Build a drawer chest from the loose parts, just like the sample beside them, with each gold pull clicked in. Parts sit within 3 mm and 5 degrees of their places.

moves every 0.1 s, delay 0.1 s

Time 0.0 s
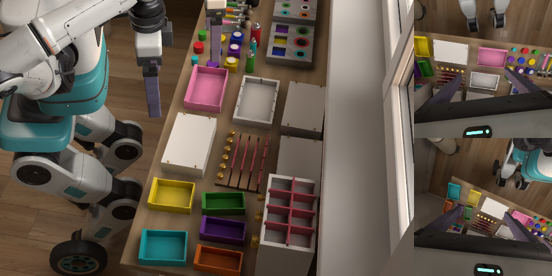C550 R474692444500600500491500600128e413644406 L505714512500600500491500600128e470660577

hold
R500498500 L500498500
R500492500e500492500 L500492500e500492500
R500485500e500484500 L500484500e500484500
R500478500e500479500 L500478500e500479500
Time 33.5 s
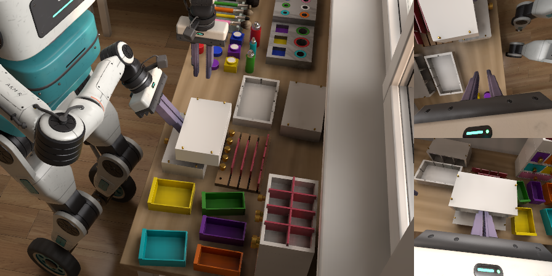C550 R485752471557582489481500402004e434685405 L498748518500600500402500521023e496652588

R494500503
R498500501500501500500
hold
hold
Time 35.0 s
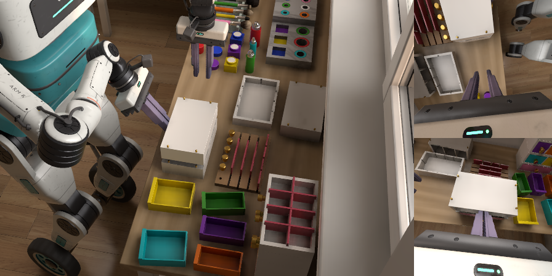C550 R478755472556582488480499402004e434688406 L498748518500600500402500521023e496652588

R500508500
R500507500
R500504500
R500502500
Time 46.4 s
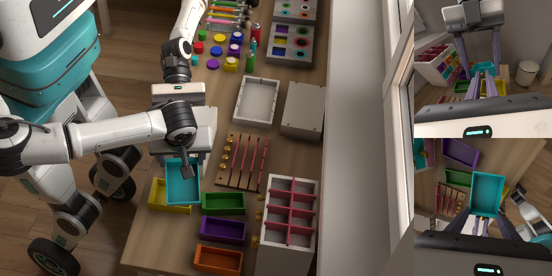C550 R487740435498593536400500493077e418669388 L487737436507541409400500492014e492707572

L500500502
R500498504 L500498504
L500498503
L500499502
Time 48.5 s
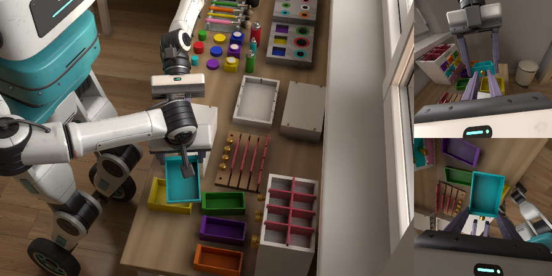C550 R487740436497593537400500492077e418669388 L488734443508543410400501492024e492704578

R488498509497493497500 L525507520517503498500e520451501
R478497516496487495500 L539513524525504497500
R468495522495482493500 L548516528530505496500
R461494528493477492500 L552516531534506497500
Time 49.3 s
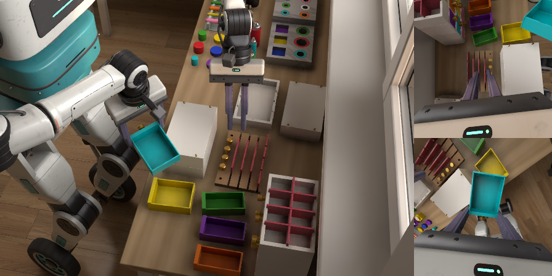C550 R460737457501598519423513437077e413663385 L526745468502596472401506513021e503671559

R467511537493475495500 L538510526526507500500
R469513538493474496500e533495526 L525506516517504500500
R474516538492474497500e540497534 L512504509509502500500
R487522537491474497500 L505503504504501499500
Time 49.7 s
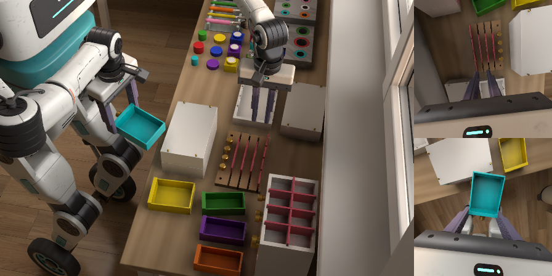C550 R447743473503600507454508411077e427662396 L538748477499600499402499521021e501670542

R500527535492476498500
R512527530495483498500
R516524524498490499500
R512516515
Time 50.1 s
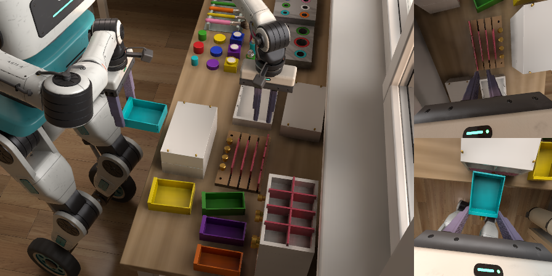C550 R449754486504600499480500402077e441667414 L538748477500600500402500522021e501670541

R507508507500499499500
R503502502
hold
R500500500
R500500500
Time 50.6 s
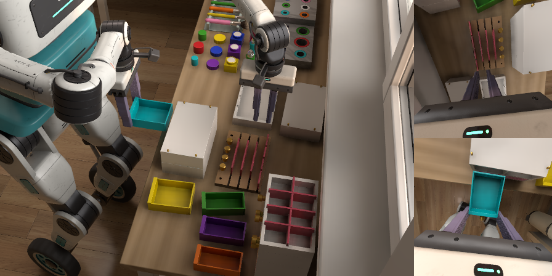C550 R451757488505600499481500402077e443669417 L538748477500600500402500522021e501670541

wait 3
R500500500
R501501500
R505502499
R508503499
R510502498
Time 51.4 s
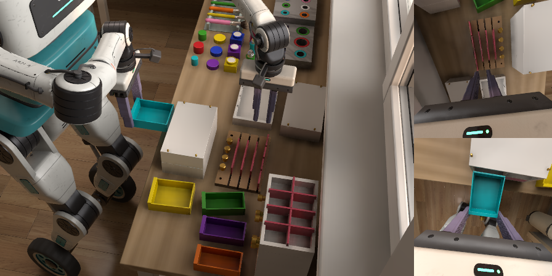C550 R453757488505600499481500402077e443669417 L538748477500600500402500522021e501671541

R512500498
R516499497
R520500496
R524500494
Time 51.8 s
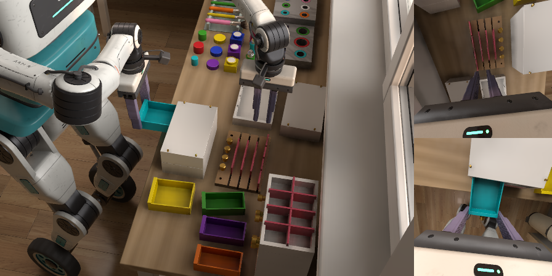C550 R460758487505600499481500402077e443670417 L538748477500600500402500522021e501670541

R527500494
R526500494500501499500
R524500495
R520500496
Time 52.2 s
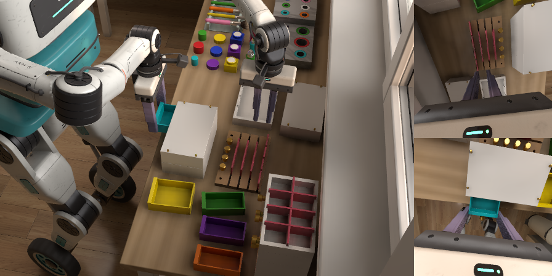C550 R471758484505600499480500402077e443670417 L538748477500600500402500522021e501670541

R515501497
R509501499
R504500500
hold
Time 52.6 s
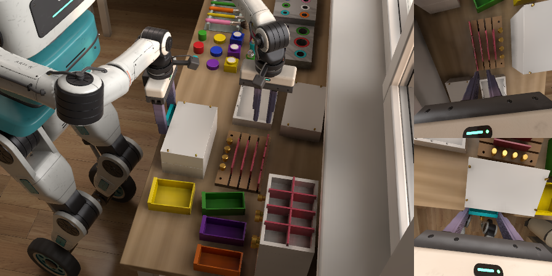C550 R476758484505600499480500402077e443671418 L538748477500600500402500522021e501670541

hold
R500500500
hold
hold
R500500500500500500510
R500500500500500500508
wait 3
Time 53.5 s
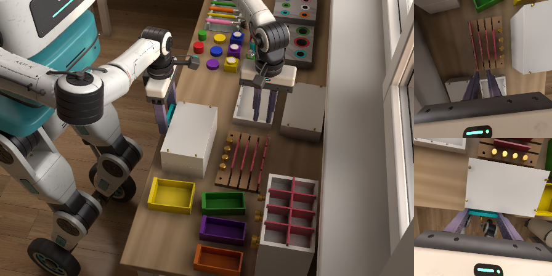C550 R476758484505600499480500402085e443671418 L538748477500600500402500522021e501670541

hold
R499500500
R497500500
R494499501e500496499
R490499502e500496501
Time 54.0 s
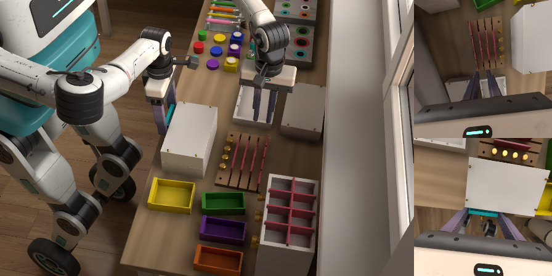C550 R475758484505600499480500402085e443670417 L538748477500600500402500522021e501670541

R489499503e500498500
R492499502e499498498
R496499500
R498500500
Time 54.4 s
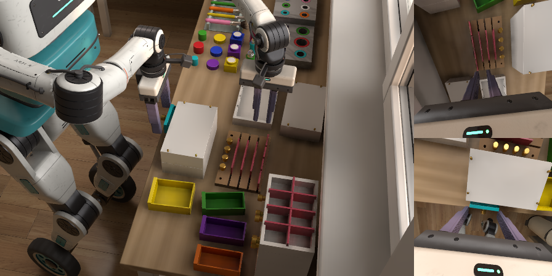C550 R471758485506600499480500402085e443669417 L538748477500600500402500522021e501671541

hold
R500500500
R500500500500500500464
hold
hold
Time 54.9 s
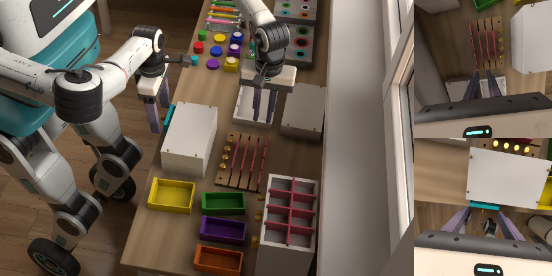C550 R471758485505600499480500402084e443669417 L538748477500600500402500522021e501671541

hold
hold
hold
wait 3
R502500499
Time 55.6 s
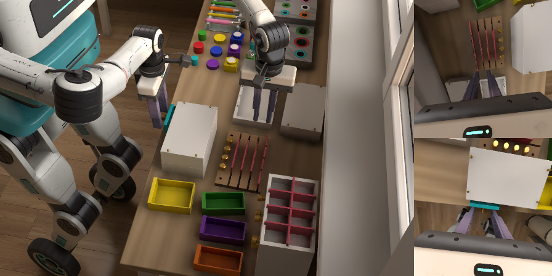C550 R471758485505600499480500402049e443669417 L538748477500600500402500522021e501671541

R506500498
R510500498
R511500498
R511500498
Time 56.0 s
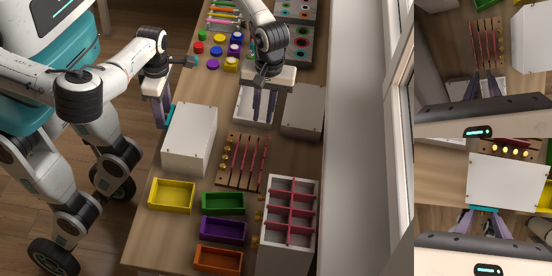C550 R474758484505600499480500402049e443669418 L538748477500600500402500522021e501671541

R508500499
R505500499
R502500500500500500500
hold
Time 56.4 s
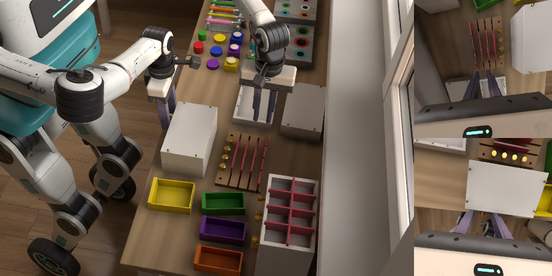C550 R477758483505600499480500402049e443670418 L538748477500600500402500522021e501671541

hold
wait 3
R498499500 L496502500
R494499501 L490504499
R489498502 L478510497
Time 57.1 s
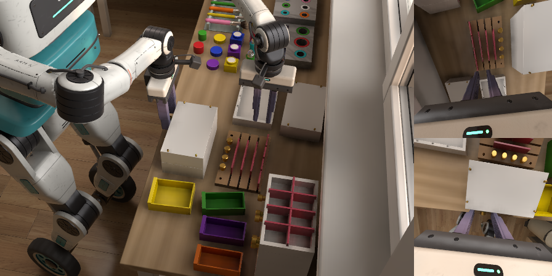C550 R476757484505600499480500402049e443669418 L537749477500600500402500522021e501671542

R486498502 L466516495
R486497497 L461519494
R487497489500499500540 L463518494
R483497472500499500540 L473512495
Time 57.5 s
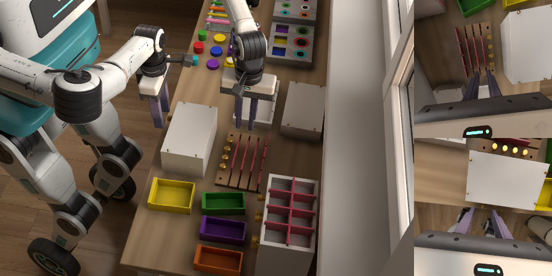C550 R470756483506600499480500402049e441668414 L523755474500600500402500522021e501673545

R479497456500498501540 L485506498
R480498444500498501540 L494502499
R485501438500498501524e458492455
R492504438500498500500
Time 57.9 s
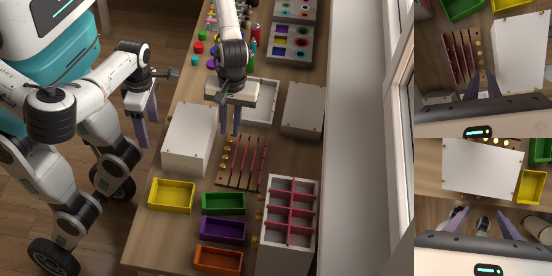C550 R463755463505600499483500401089e426665395 L517758473500600500402500521021e501673545

R499505440499498500500
R508504445499498501500 L500501500
R515502453500498501500
R513502469
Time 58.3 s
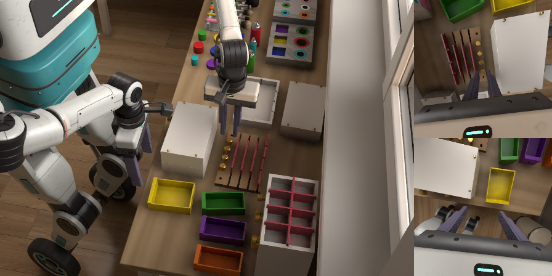C550 R464757437505600500486501401094e412665384 L517758473500600500402500521021e501673545

R509501484499499500500
R505500494
hold
hold
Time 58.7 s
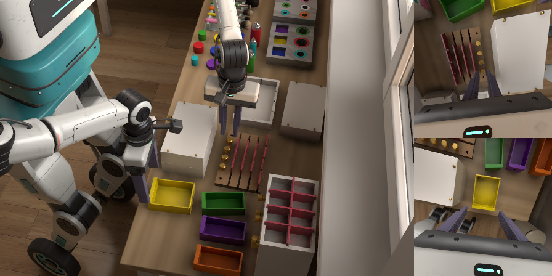C550 R468757431505600500487500401094e411666384 L517758473500600500402500522021e501673545

hold
hold
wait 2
R500502500 L500501500
R500504500 L500503500
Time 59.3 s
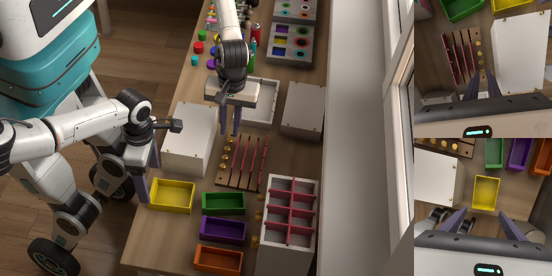C550 R468758431505600499487500401094e411666384 L517758473500600500402500522021e501673545

R500510500 L500508500
R500515500 L500512500
R501519500 L500515500500499500500
R501519500 L500514500
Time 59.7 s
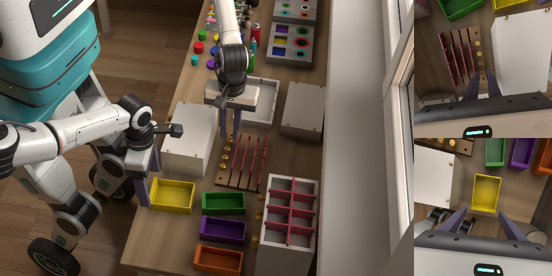C550 R468764431505600499487500401094e412669384 L517763473500600500402500521021e501676544

R501517500 L500512500
R501515500 L500509500
R501510499 L500506500
R500505500 L500503500
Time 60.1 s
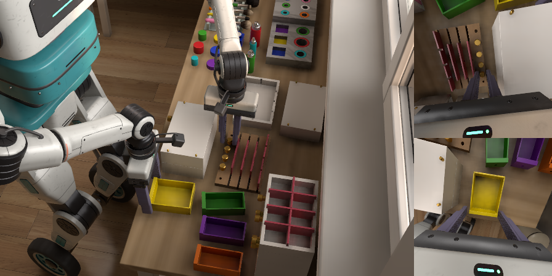C550 R468770431505600499487500401094e414673385 L517767473500600500402500521021e501678543

hold
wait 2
R500500500500500500460
R500500500500500500460
R500500500500500500460
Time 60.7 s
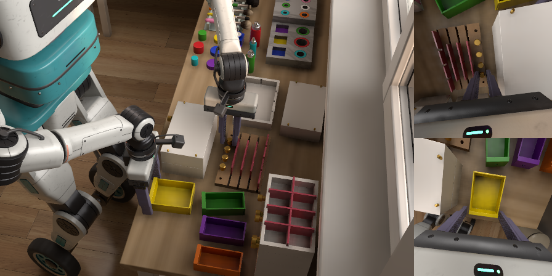C550 R468770431505600499487500401094e414673385 L517767473500600500402500521021e501678543

R500500500500500500460
R500500500500500500490
R500500500500500500490
R500500500500500500490 L500500500500500500478
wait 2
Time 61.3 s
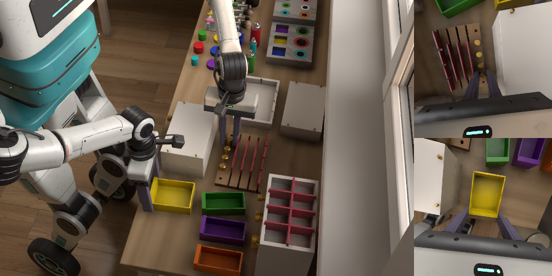C550 R468770431505600499487500401077e414673385 L517767473500600500402500521021e501678543

hold
hold
hold
hold
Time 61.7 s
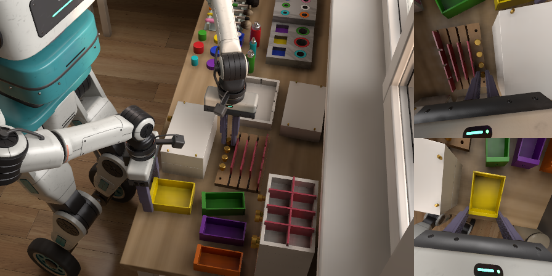C550 R468770431505600499487500401077e414673385 L517767473500600500402500521014e501678543

hold
hold
hold
hold
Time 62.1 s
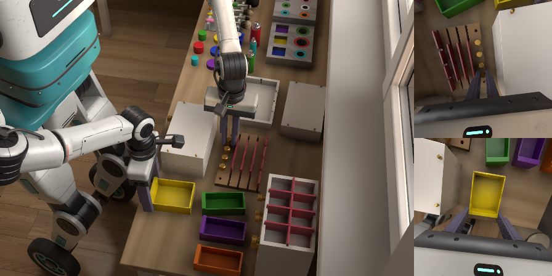C550 R468770431505600499487500401077e414673385 L517767473500600500402500521014e501678543

hold
R500498500 L500498500
R500495500e501493500 L500495500
R501488500500501500500 L500488500
R502482500501503500500 L500482499499500500500
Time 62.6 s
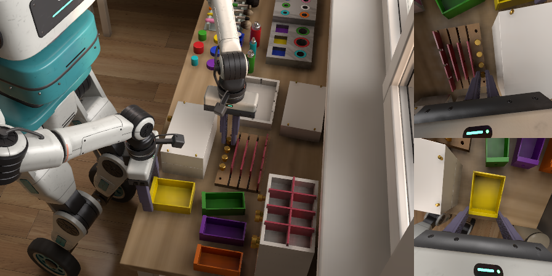C550 R468769431505600499487500401077e414670385 L517766473500600500402500521014e501678544

R504480501503508500500 L499476494494499500500e503485512
R507481502505514501500 L497473490489497500500
R510482502506520502500 L493470483482495500500
R512483503508524503500 L490469477476494500500
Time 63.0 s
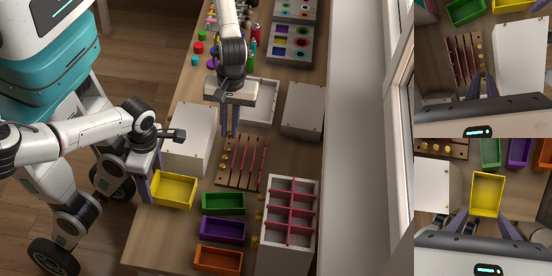C550 R470760432504600504472505404077e413667384 L516755470501599488402503518014e503672552

R514483503508526504500 L484471476473494501500
R514484503508527504500 L478475477473494501500
R514484504508527505500 L473479479473494502500
R513484503508527506500 L469480480472495503500
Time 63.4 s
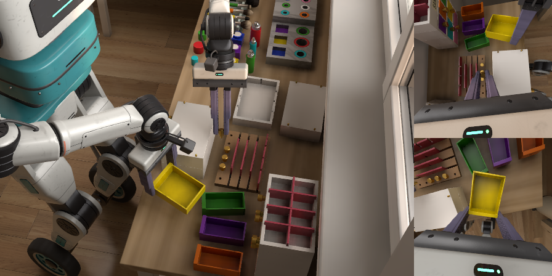C550 R476753433502599515436513424077e413667385 L508743459504587451400508506014e502675569

R513484503508526506500 L467481481471495503500
R513484504508525507500 L466482482472495503500
R513485504508525508500 L467484483474496504500
R513485503507525509500 L472488483478497504500
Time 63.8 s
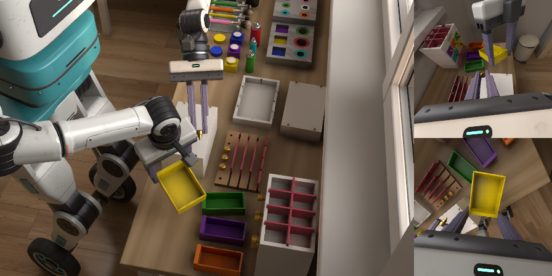C550 R482746435499596527411511457077e415667386 L494735451506560420400504495014e498689580

R512485503506523509500 L482495483485498502500
R511486503505520508500 L491501483491499501500
R508491501504513505500 L497504487
R504496500502507503500 L499503493499500500500
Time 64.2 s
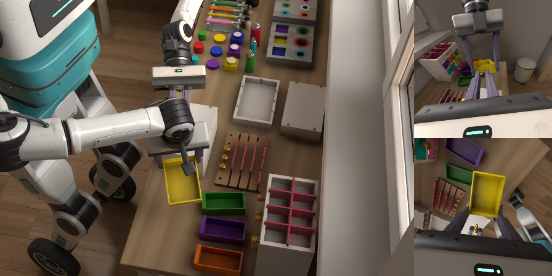C550 R487740436497593536401502489077e418666388 L487733444507543410400499492014e494701579

hold
hold
L500500500
hold
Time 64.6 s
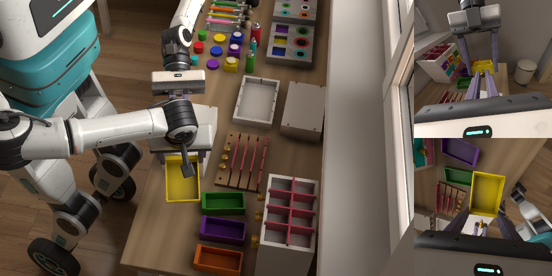C550 R487740436497593537400500493077e418666388 L487734443507543410400500492014e494702578

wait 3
L500501498499500500500
L500501496
L501503494
L501504492499501500500
